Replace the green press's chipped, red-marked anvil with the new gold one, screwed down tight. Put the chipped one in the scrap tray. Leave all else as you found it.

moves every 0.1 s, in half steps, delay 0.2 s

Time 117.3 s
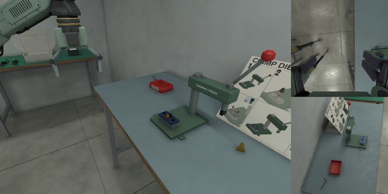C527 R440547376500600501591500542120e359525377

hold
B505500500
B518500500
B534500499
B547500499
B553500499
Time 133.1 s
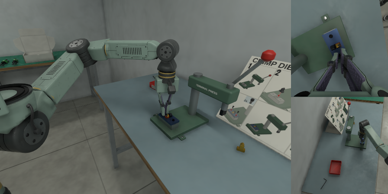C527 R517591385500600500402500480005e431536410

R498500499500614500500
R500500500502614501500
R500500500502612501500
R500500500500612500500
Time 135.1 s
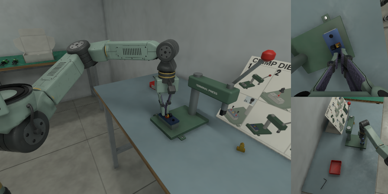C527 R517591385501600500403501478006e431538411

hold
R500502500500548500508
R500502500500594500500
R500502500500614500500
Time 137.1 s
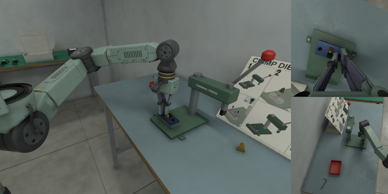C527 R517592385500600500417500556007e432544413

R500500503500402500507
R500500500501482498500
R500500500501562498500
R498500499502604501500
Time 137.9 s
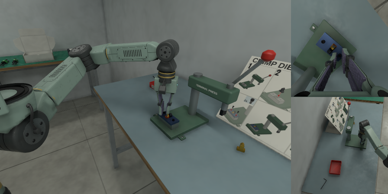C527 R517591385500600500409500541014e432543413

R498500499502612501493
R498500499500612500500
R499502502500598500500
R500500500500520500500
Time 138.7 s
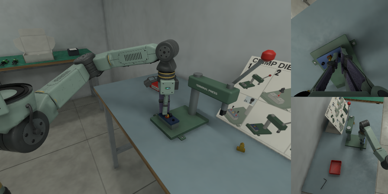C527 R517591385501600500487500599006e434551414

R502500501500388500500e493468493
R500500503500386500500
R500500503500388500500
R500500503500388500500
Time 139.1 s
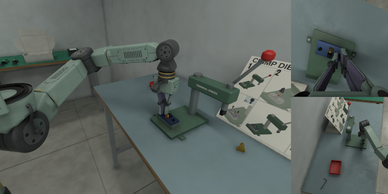C527 R517591385500600500417500556005e432545413

R500500503500396500500
R500500503500432500500
hold
hold
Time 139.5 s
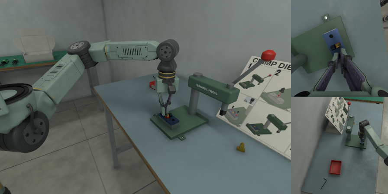C527 R517591385500600500403500478005e431538411

hold
R500500500500546500508
R500500500500594500500
R500502500500614500500
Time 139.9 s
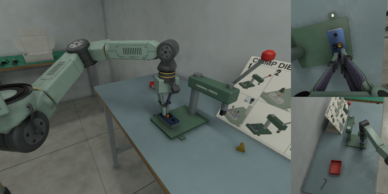C527 R517591385500600500405500468005e431538411

R500504497501616498500
R500500497503614500500
R498500499502612501500
R500500500500612500500
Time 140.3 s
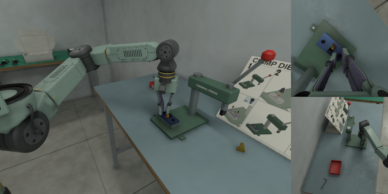C527 R517592385501600500409501541014e432544413

R500500500500610500492
R498500499502610501500
R500500500502598501500
R500500500500522500500
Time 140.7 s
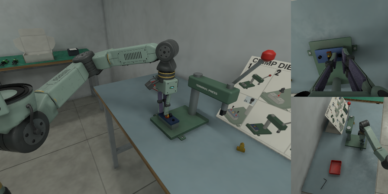C527 R517591385501600500469500595013e433550414

R502500501500434500500
R502500501500394500500e493472495
R502500501500386500500
R502500501500388500500
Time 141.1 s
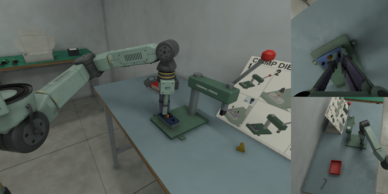C527 R517591385500600500487500599006e434551414

R502500501500386500500
R502500501500388500500
R500500503500388500500
R500502503500388500500
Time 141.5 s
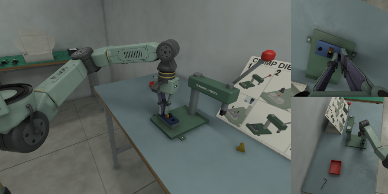C527 R517591385500600500417500556006e433545413

R500502503500404500508
R500502500500482500500
R500502500501564498500
R498502499500604500500
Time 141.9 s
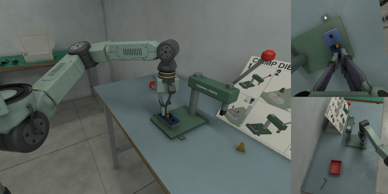C527 R517591385500600500402500480006e431539411

R498500499500614500500
R500500497502616501500e507520505
R500500500502612501500
R500500500500614500500
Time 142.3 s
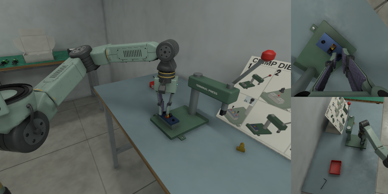C527 R517591385500600500409501542014e432544413

R500502500500610500492
R498500499500612500500
R498500499502596501500
R500500500500520500500e497486498
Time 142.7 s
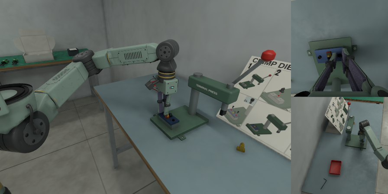C527 R517591385500600500469500595014e433549414

R500500500500438500500e486454492
R502500501500394500500
R502500501500388500500
R502500501500386500500
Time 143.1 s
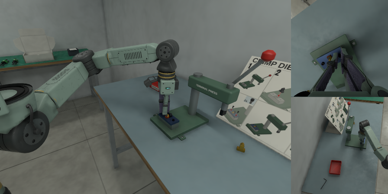C527 R517591385500600500486500599007e433547414

R502500501500388500500e497478493
R502500501500388500500
R502500501500386500500
R500500503500386500500e495480494
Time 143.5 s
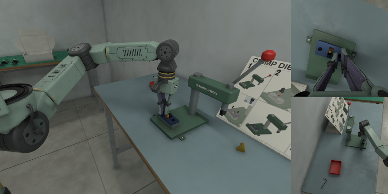C527 R517591385500600500418500557007e432541412

R500500503500396500500
R502500501501432498500
R502500501501474498500
hold
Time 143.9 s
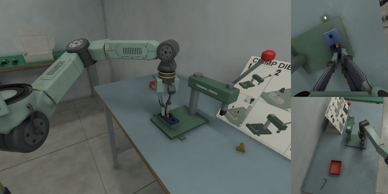C527 R517591385500600500402500479007e431536410

hold
R500500500500548500507
R500500500500594500500
R500500500500612500500
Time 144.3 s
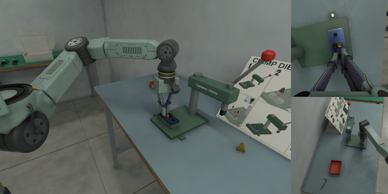C527 R517591385500600500406500467007e430535410

R500500497500614500500
R500500497500612500500
R498500499500614500500
R500500500501612498500
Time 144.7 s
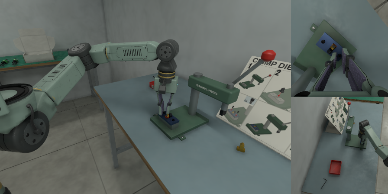C527 R517591385500600500409500540014e432542412

R500502500502612501492
R500500500502614501500
R498500499500598500500
R500500500500520500500
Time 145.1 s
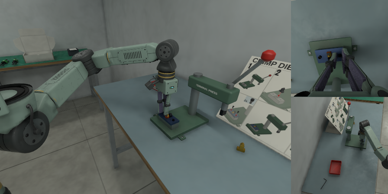C527 R517591385500600500469500595012e433549414

R500500500500436500500
R502500501500396500500
R502500501500386500500
R502500501500388500500
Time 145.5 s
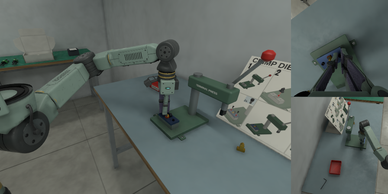C527 R517591385500600500487500599007e434550414

R502500501500386500500
R502500501500386500500
R500500503500388500500
R500500503500388500500
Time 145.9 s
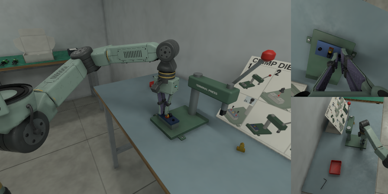C527 R517591385500600500417500556007e432544413

R500500503500400500507
R500500500501480498500
R500500500501564498500
R500500497500606500500
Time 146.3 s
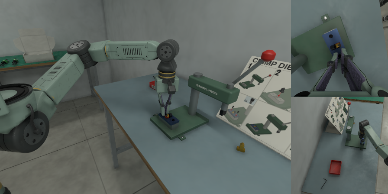C527 R517591385500600500402500480008e431538411

R500500497502612501500
R498500499502612501500
R500500500500614500500
R500500500500614500500
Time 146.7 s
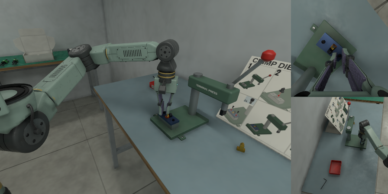C527 R517591385500600500408500540014e432543413

R500502500502612501493
R498502499502612501500
R498500499500600500500
R500500500500522500500
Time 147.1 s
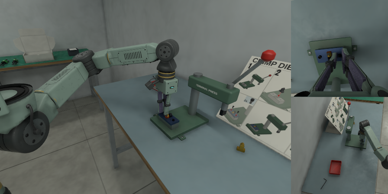C527 R517591385500600500468500595012e433549414

R500500500500436500500
R502500501500394500497e491470496
R502500501500388500500
R502498501500386500500
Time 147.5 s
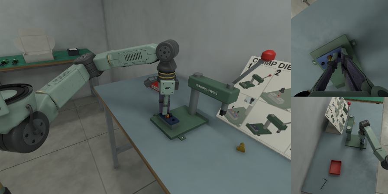C527 R517591385500600500486500599007e434551414

R502498501500388500500
R502498501500388500500
R500498503500386500500
R500498503500386500500
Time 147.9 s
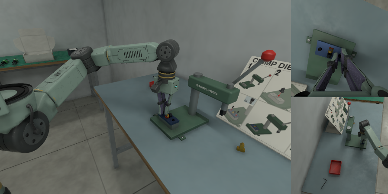C527 R517591385500600500418500557006e432544413

R500498503500394500500
R500498500501432498500
R500500500501476498500
hold
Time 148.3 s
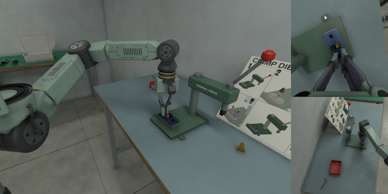C527 R517591385500600500402500478006e431538411

hold
R500500500500548500508
R500500500500594500500
R500500500500612500500
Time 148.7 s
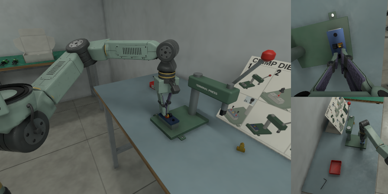C527 R517591385500600500405500467006e431537411

R500500497500614500500
R500500497500614500500
R500500500502614501500
R498500499502612501500
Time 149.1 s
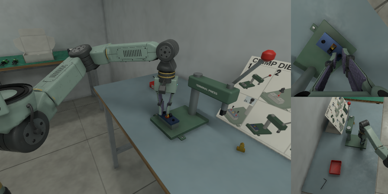C527 R517591385501600500409501541014e432544413

R498500499500614500492
R498502499500612500500
R499502502502598501500
R500500500500522500500
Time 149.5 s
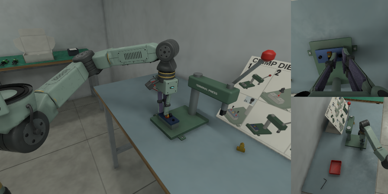C527 R517591385501600500469500595014e433550414

R500500500500438500500
R503500500500394500500
R502500501500388500497e492468494
R502500501500388500500
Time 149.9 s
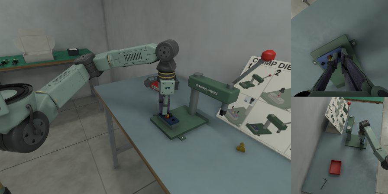C527 R517591385501600500486500599007e434551414

R502500501500388500500
R502500501500386500500
R502500501498386499500
R500500503500386500500
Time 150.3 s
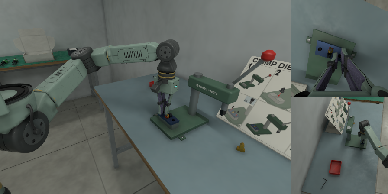C527 R517591385500600500418500557007e432544413

R500500503500402500507
R500500500500482500500
R500500500501564498500
R501500498500604500500
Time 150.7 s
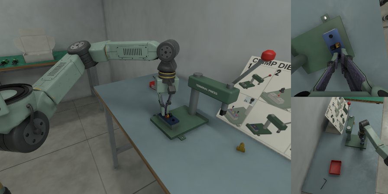C527 R517591385500600500402500480007e431538411

R500500497500610500500
R498500499500612500500
R499500502502614501500
R500500500502614501500
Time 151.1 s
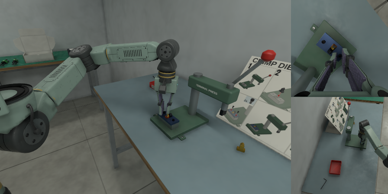C527 R517591385500600500409500540014e432544413

R498500499500612500492
R498500499500612500500
R500500500500596500500
R500502500500520500500
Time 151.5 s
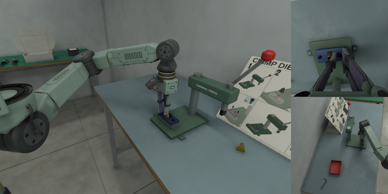C527 R517591385500600500470500595014e434550414

R500500500500438500500
R500500500500396500500
R502500501500386500500e492466494
R502500501500386500500
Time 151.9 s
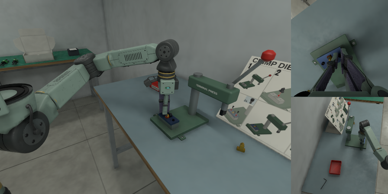C527 R517591385501600500487500599007e434551414

R502500501500388500500
R502500501500388500500
R502500501500388500500
R502500501500388500500
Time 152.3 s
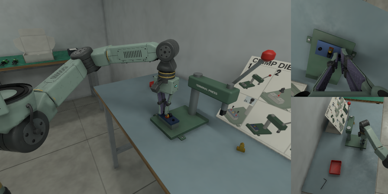C527 R517591385500600500417500556007e432544413

R500500503500394500500
R500500500500432500500
hold
R500500500
